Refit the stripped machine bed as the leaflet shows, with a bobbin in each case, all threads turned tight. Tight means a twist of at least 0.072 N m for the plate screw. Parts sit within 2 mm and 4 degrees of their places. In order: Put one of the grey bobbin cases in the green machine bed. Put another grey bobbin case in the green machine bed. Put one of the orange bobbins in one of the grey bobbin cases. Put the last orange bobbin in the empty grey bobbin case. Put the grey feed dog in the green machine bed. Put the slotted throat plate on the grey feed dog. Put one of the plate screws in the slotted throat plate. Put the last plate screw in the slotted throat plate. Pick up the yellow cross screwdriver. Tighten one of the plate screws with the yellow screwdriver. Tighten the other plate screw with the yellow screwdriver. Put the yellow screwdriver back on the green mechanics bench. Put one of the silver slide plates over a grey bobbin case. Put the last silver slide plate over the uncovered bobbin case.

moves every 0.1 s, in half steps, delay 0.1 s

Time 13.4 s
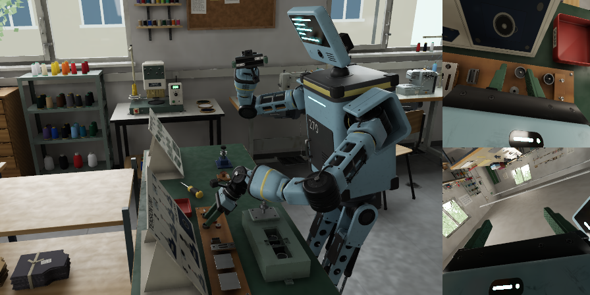C520 R526550609495494400599487496110e533616708 L481683550436577494490499599040e571631501

L496500503
hold
hold
L499518504
L499532506502502500500
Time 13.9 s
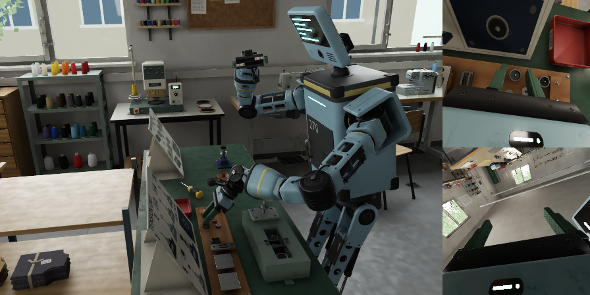C520 R526550609495494400599487496110e533616708 L480685552436577494490499599040e571631503

L501528504
L500514500500500500500
hold
L500502500
hold
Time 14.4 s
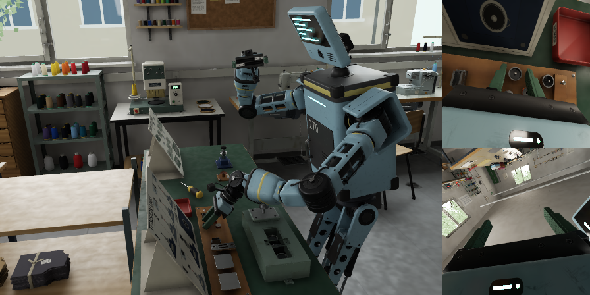C520 R526550609495494400599487496110e533616708 L480689552436577495491499600040e571633503

hold
L500500500500500500481
hold
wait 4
L500486500500500500490
L500470500
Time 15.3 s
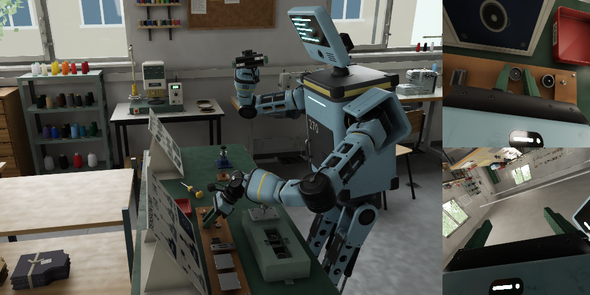C520 R526550609495494400599487496110e533616708 L480689552436577495491499600027e571633503

L500448498
L500428498
L501408496
L510402489
L533420468500496500500
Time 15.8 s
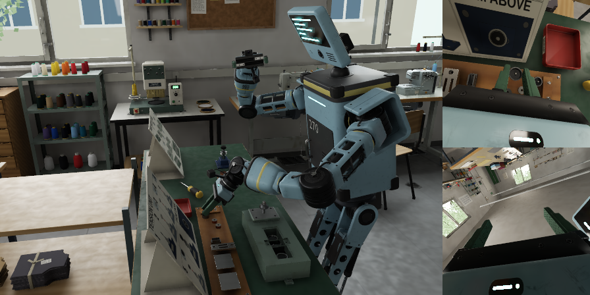C520 R526550609495494400599487496110e533616708 L480670552436577495491499600027e570624498

L556448447500494500500
L571474433500494500500
L578492428500494498500
L580502426500494498500
L580502426500492500500
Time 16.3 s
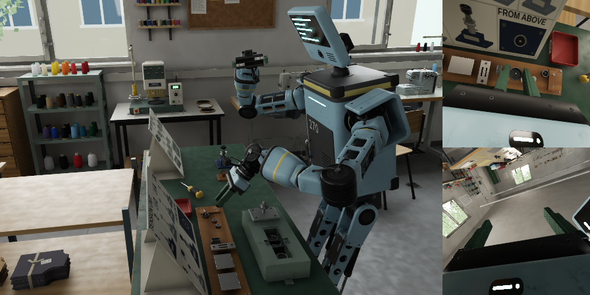C520 R526550609495494400599487496110e533616708 L498659536436577492486499599027e588618482

L580502426500492500500
L578502428500494500500
L578502426502494500500
L580500426502494498500
L580500428500494498500
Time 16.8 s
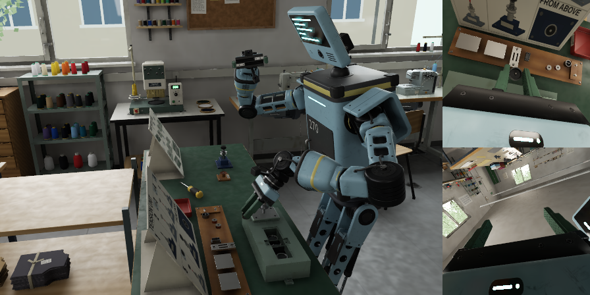C520 R526550609495494400599487496110e533616708 L520660515436576488479498598027e615608470

L578502428500492500500
L576512429500492500500
L571528435500494500500
L550558456500496500500
L527582477
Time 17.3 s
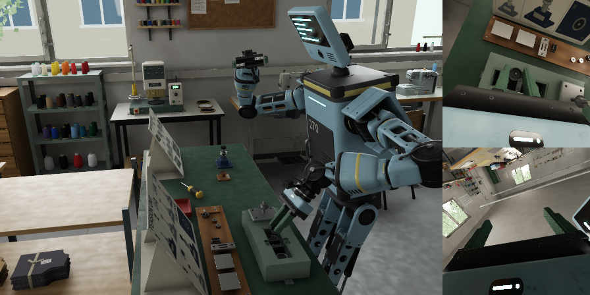C520 R526550609495494400599487496110e533616708 L540664496437576484473498596027e637595469

L509580493
L502560498
L500530500
L502508500
hold
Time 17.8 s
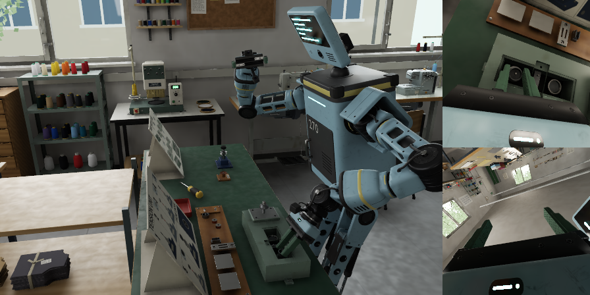C520 R526550609495494400599487496110e533616708 L542680495437576484473498596027e634599469

hold
hold
hold
L498500500
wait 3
L498502498
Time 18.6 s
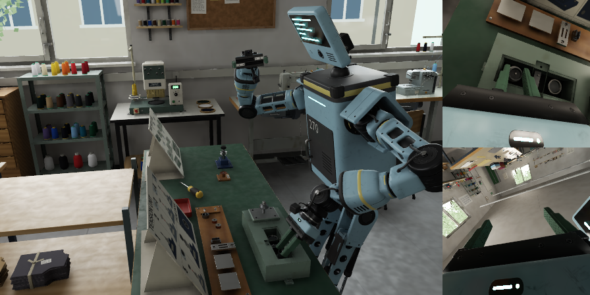C520 R526550609495494400599487496110e533616708 L542680495437576484473498596027e634599469

L496506497
L496510497
L500514500
hold
hold
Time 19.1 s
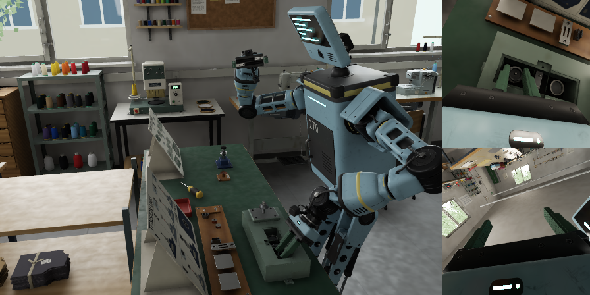C520 R526550609495494400599487496110e533616708 L542682494437576483473498596027e633601469

hold
L498500500500500500513
hold
hold
L500500500
hold
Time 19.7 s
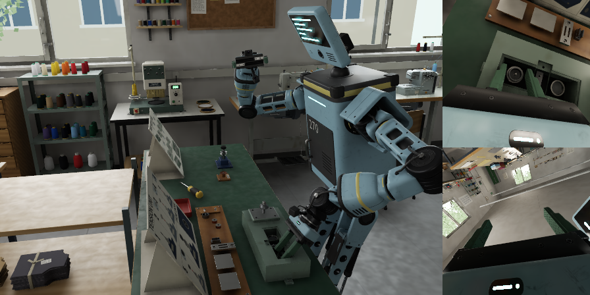C520 R526550609495494400599487496110e533616708 L542682494437576484473498596040e632601469

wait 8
L502502500
hold
L500500500
hold
Le494496497
hold
hold
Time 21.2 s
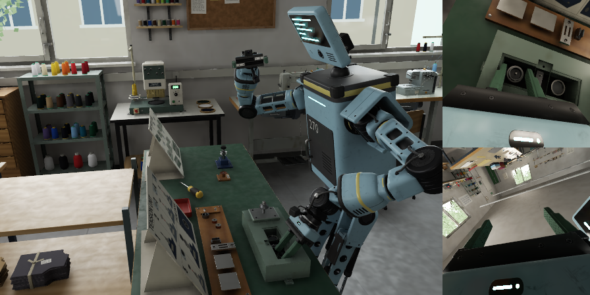C520 R526550609495494400599487496110e533616708 L542682494437576483473498596040e632600469

hold
L502490500
L498474502
L489464511500502500500
L475464521500508500500
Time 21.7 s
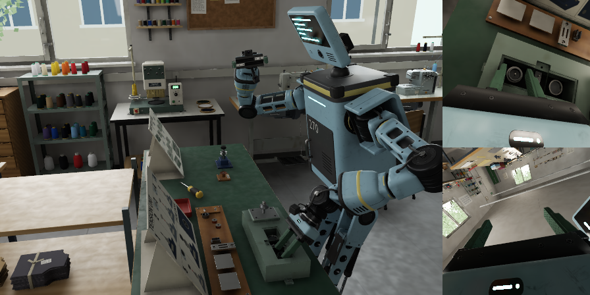C520 R526550609495494400599487496110e533616708 L541679495437576484473498596040e633599469

L454476540500518502500e462500497
L438490554500528502500e436500499
L420494570499536504500e413496501
L417498576499538504500
L424500571502534502500
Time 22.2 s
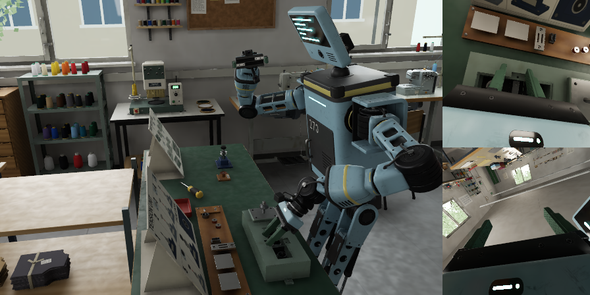C520 R526550609495494400599487496110e533616708 L526674508434575498495498600040e616599469

L429500567502532502500
L428498569502532502500
L430500571502532502500
L433500576502532502500
L439500579499530504500
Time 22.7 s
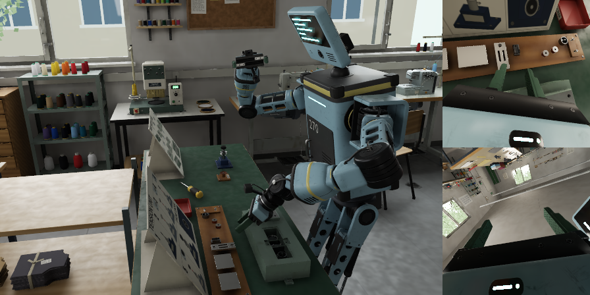C520 R526550609495494400599487496110e533616708 L506674528435574519526497597040e593598476

L446500584499530504500
L450500586502532502500
L450498586502532502500
L450502586500532502500
L453504582500530502500e409442593
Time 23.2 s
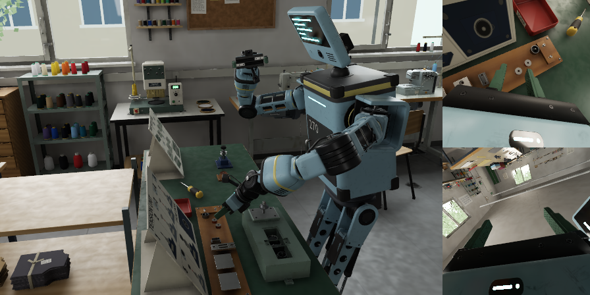C520 R526550609495494400599487496110e533616708 L491674552442572538553498585040e570592491

L455502577502528502500
L462506561500524500500
L469516548500518500500
L477522539500514502500
L489536523500508500500e486540516
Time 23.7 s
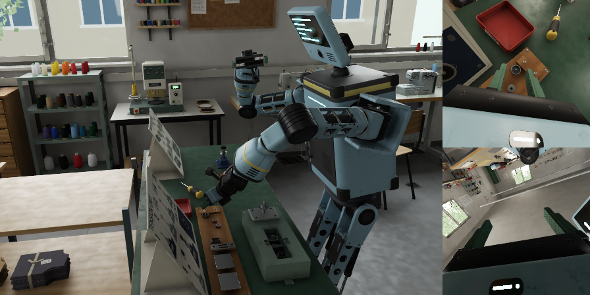C520 R526550609495494400599487496110e533616708 L480677570451571551571499570040e552583516

L497540510e496546499
L500526500e501530496
L500506500500500502500e503508496
hold
L502502500
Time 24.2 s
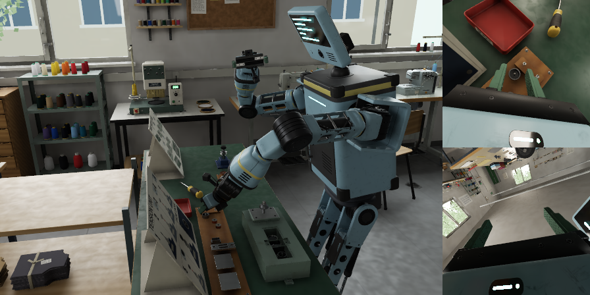C520 R526550609495494400599487496110e533616708 L479683572452571552573499568040e552589516

L498500500500500500496
L496502501500500502500
L495506505
L497516504500500502500
L498526502
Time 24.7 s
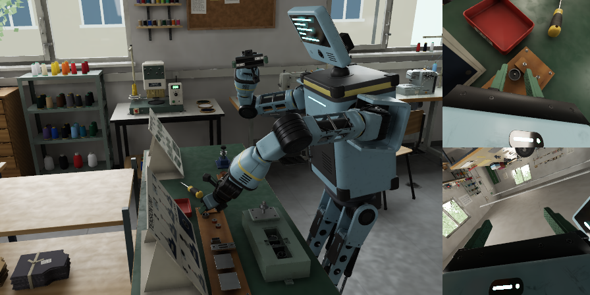C520 R526550609495494400599487496110e533616708 L479684573451570552573500568036e551592516

L498524500
L500512502
hold
hold
hold
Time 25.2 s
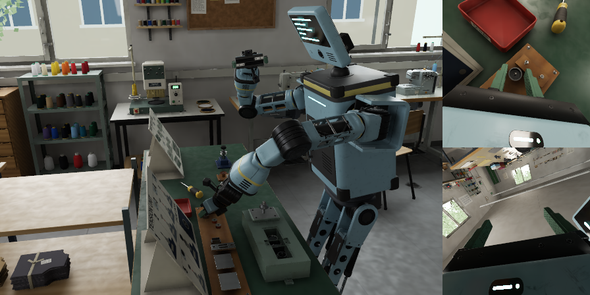C520 R526550609495494400599487496110e533616708 L478688573451570552573500569036e551595516

L500502498500500500485
hold
L500500500
hold
hold
hold
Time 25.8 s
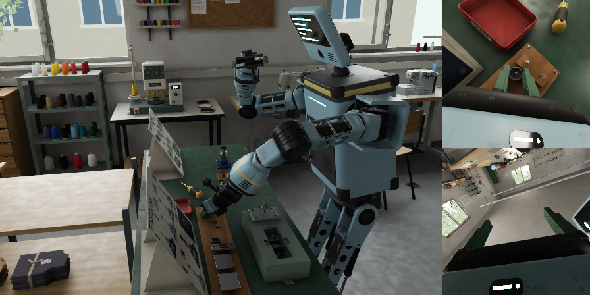C520 R526550609495494400599487496110e533616708 L478688573451570552573500569027e551595516

L500486500500500500490
L500470500
L500448498
L500428500
L504410499
L515406494500498498500e522416489
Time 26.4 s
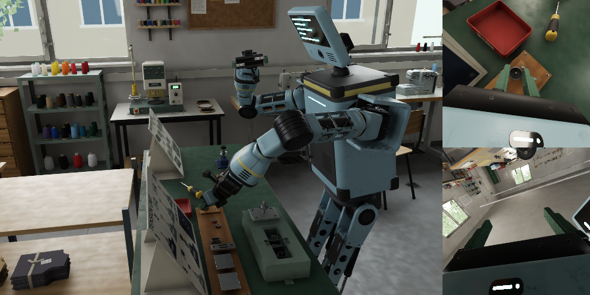C520 R526550609495494400599487496110e533616708 L479675572451570552573500569026e553580515

L541422483500488498500
L568448475500476500500
L589474469500472500500
L597492467502470500500e572542399
L599498467502470500500e580572398
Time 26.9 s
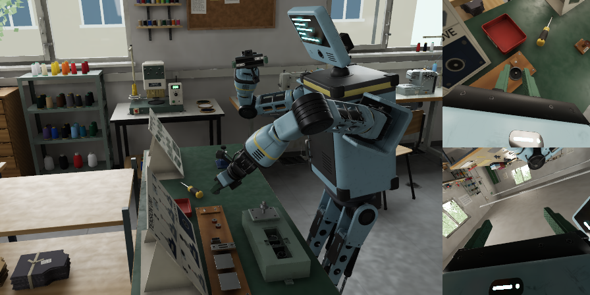C520 R526550609495494400599487496110e533616708 L495660566443570542559500581026e569575495

L596498462500470500500e587582411
L590498447500468500500e591568425
L577498434500468500500e589546441
L561502419500468500500e593540450
L538500408500468500500e597528456
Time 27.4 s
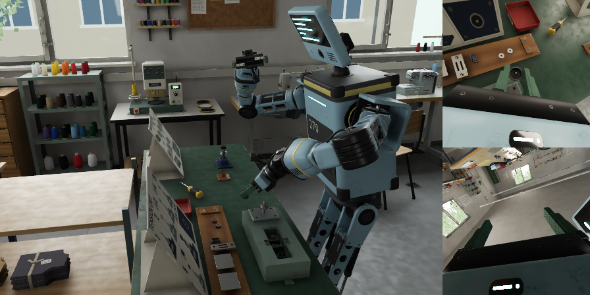C520 R526550609495494400599486496110e533616708 L520660551433570524533499595026e594592475

L526502397500470500500e595514468
L524506392500470498500
L533512402500468500500
L549528420500470500500
L552558455500482500500
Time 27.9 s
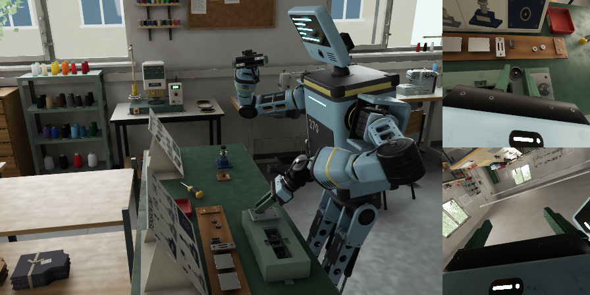C520 R526550609495494400599487496110e533616708 L529662524429570503503499600026e619596469

R500500500 L546582488
L528578504e490528503
L510558503e483526504
L502532502e488514502
hold
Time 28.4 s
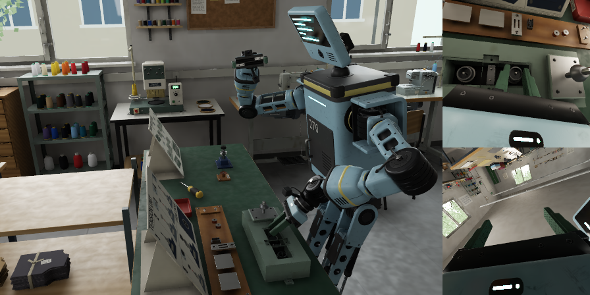C520 R526550609495494400599487496110e533616708 L537680520429570499498499600026e619603469

hold
hold
L500504498
L500508498500498498500
L502512500
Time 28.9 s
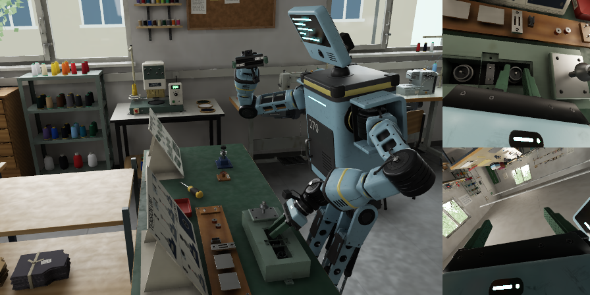C520 R526550609495494400599487496110e533616708 L537681520429570499498499600026e618603469

L502512500
L500508500
hold
L500502500
hold
L500502500500500500510
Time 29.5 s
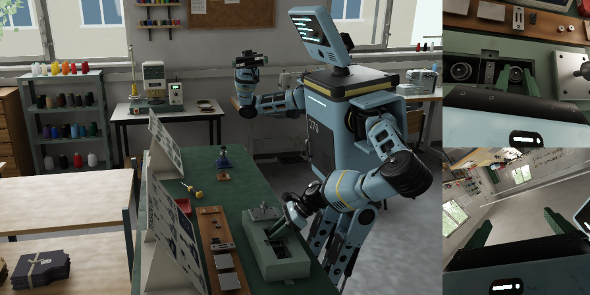C520 R526550609495494400599487496110e533616708 L538682521429571499498499600026e617603470

hold
hold
hold
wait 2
L500490498
L498474498
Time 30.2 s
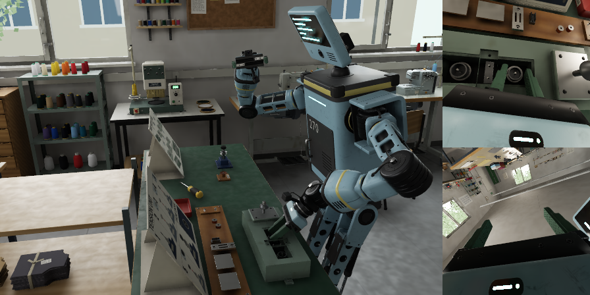C520 R526550609495494400599487496110e533616708 L538682521429571499498499600036e618603469

L496454501
L489442507
L463452523500500498500
L438472540499500496500
L423488550499502496500
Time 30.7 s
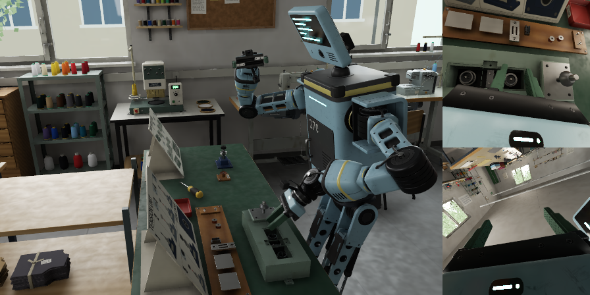C520 R527550609495494400599487496110e533616708 L532670524430571499498499600036e612601470

L418496554501502496500
L422500552501500496500e392494538
L422500552499500496500e397492543
L422500552499500494500
L422500552
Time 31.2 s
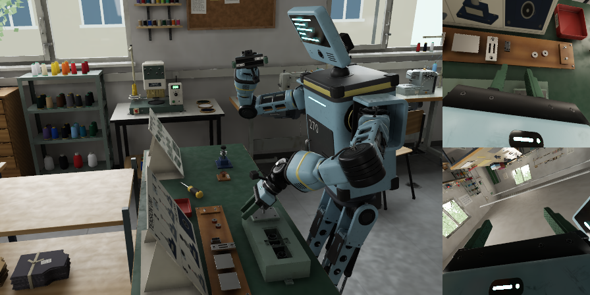C520 R526550609495494400599487496110e533616708 L510669539433575499498500600036e583600481

L422508552501500496500
L427518549501500494500
L447542537
L471564522
L489564509
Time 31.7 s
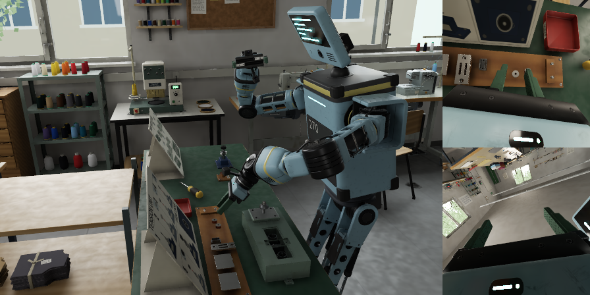C520 R526550609495494400599487496110e533616708 L492676551437577499498499600036e567605494

L498548502500502500500
L502526498
hold
hold
hold
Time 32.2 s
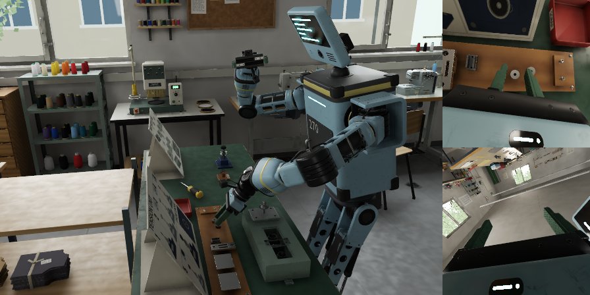C520 R526550609495494400599487496110e533616708 L491685552437577500499499600036e567608496

L500514502500500502497
L500524502
L500520502500500502500
L500510500
L500506500
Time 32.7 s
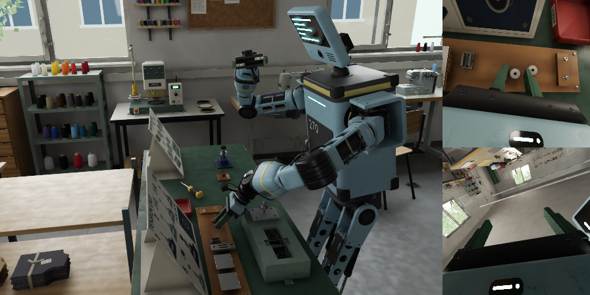C520 R526550609495494400599487496110e533616708 L491689552435576500499499600033e566611497

hold
hold
hold
L500500500500500500483
hold
hold
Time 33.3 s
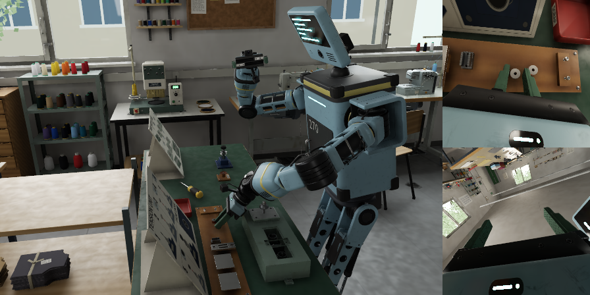C520 R526550609495494400599487496110e533616708 L491689552435576500499499600020e566612497

hold
hold
L500500500500500500494
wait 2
L500486500
L500472498
L498450498
L503436494
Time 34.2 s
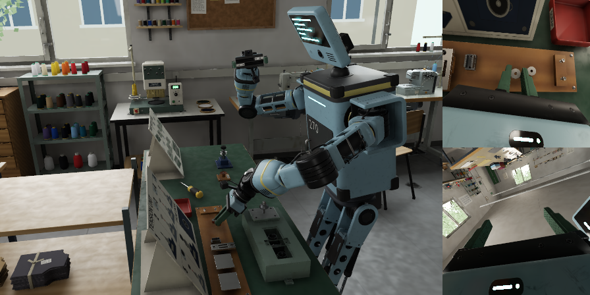C520 R526550609495494400599487496110e533616708 L491683552435576500499499600020e567608495

L518438468500496500500e524456469
L534454442500492500500
L545474423500492500500
L550492416500492498500
L550498414500490500500
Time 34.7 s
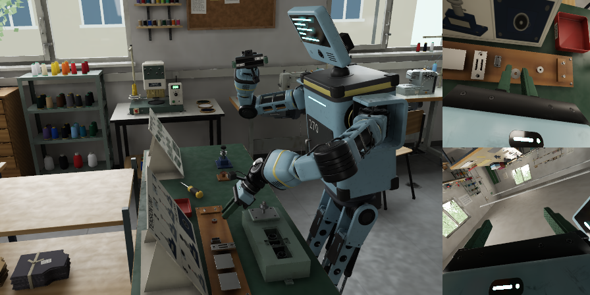C520 R526550609495494400599487496110e533616708 L501672536436576496493499600020e580600483

L552500414500490500500
L557502419500490500500
L563500424500490500500
L570500429500490500500
L575500433500490500500
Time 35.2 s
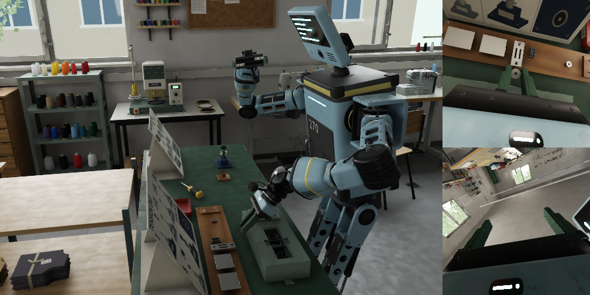C520 R526550609495494400599487496110e533616708 L517672514436576490483499599020e605599472

L577500438500490500500
L577500440500490500500
L576502442500490500500
L572508445500492500500
L549522462500494498500
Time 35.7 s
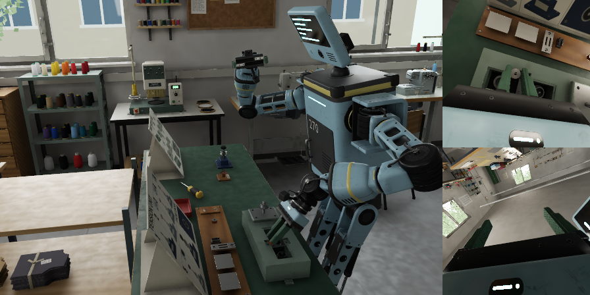C520 R526550609495494400599487496110e533616708 L539673497437576484475499597020e633598469

L525530481
L509522493
hold
hold
hold
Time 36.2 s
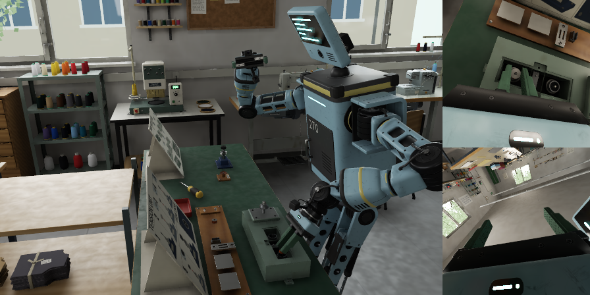C520 R526550609495494400599487496110e533616708 L542677495438577484473499596020e635599469

L498502500
L498506500498500502500
L500510500
L500512500
L500512500
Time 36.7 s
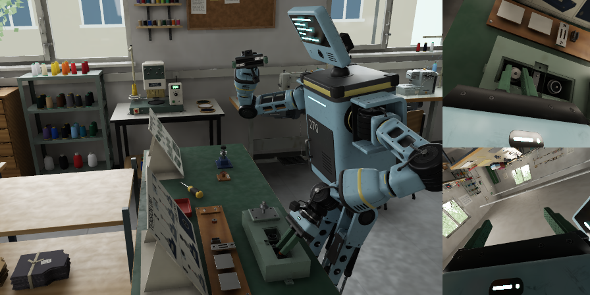C520 R526550609495494400599487496110e533616708 L542679495437576483473500596020e633599469

L500510500
hold
hold
hold
L500502500500502500513
hold
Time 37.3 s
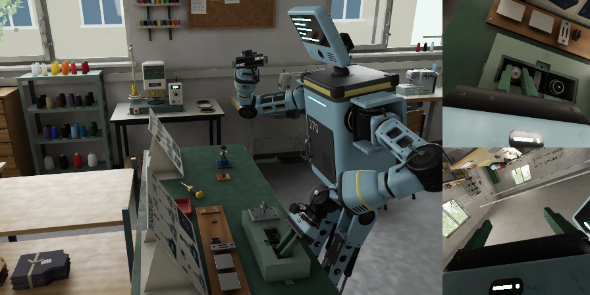C520 R526550609495494400599487496110e533616708 L542680495437576483474500597026e633599469

hold
hold
hold
hold
L500488500
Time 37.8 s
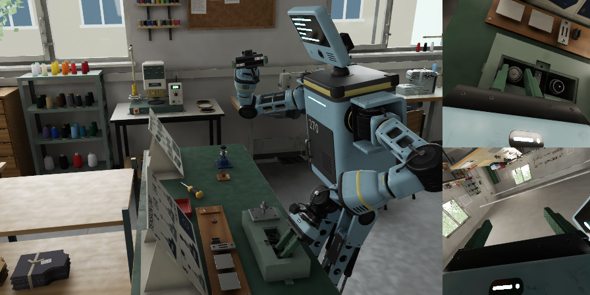C520 R526550609495494400599487496110e533616708 L542681495437576483474500597033e633599469

L496476501
L478472511
L458476527500504500500
L436488540500508502500
L421496546500510502500e407500504
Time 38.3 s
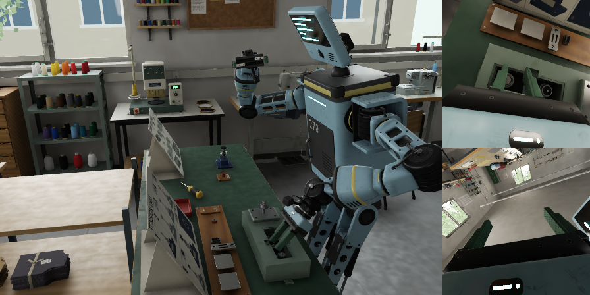C520 R526550609495494400599487496110e533616708 L533675500436575485477500597033e626599469

L417500549500510502500
L416498551499510504500
L420504552500510502500
L420500554500510502500
L427500561499510504500
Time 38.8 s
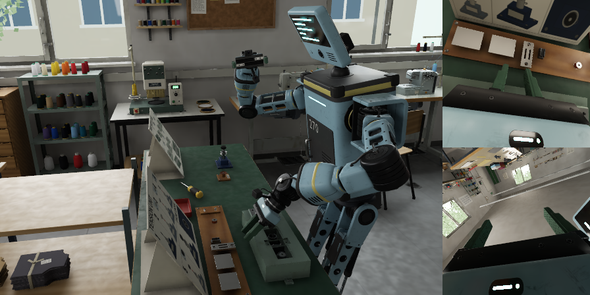C520 R526550609495494400599487496110e533616708 L510675514433574491487500599033e599600473

L436500570499510504500
L447500580499510504500e424504538
L458500587500510502500
L464500592500510502500
L466500590499510504500
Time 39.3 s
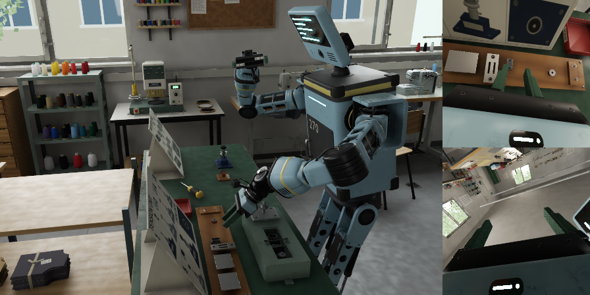C520 R526550609495494400599487496110e533616708 L496675537431572497496500600033e579602484

L468500591499510504500
L468502589500510502500
L471518583500510502500
L475534567500508502500
L487542539
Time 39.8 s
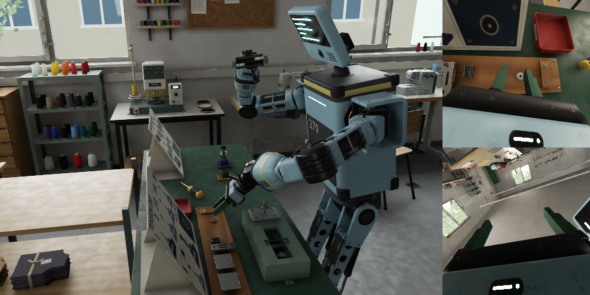C520 R526550609495494400599487496110e533616708 L487679560429571503505500600033e564608499

L496540512
L502526500
hold
hold
hold
L500512500502500500500e497502504
